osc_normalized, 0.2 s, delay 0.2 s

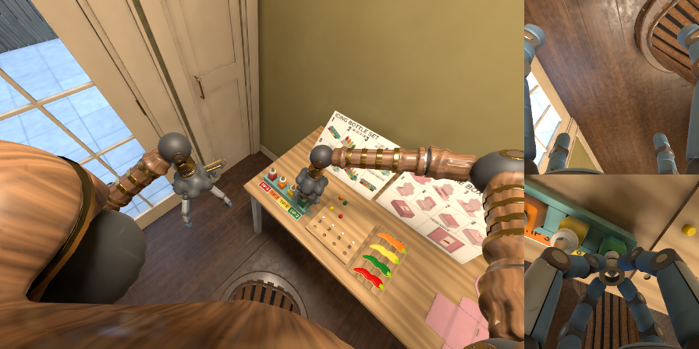R 569 -53 132, 0 0 -100, -74 -67 0, 28, tips 0 -24 178, 24 0 178, 0 24 178, -24 0 178. L 365 340 268, -1 0 -100, 0 -100 0, 195, tips 0 110 179, 110 0 179, 0 -110 179, -110 0 179. Base. Camera 104 22 935, 53 16 -83, 29 -96 0

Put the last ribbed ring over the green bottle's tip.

[0.000, 0.004, -0.023, 0.000, 0.000, 0.000, 0.86, 0.000, 0.000, 0.000, 0.000, 0.000, 0.000, 0.000, 0.000, 0.000, 0.000, 0.000, 0.000, 0.000, 0.000, 0.000, 0.000, 0.000, 0.000, -1.00, 0.000, 0.000, 0.000, 0.000, 0.000, 0.000, 0.000, 0.000, 0.000, 0.000, 0.000, 0.000, 0.000, 0.000, 0.000]
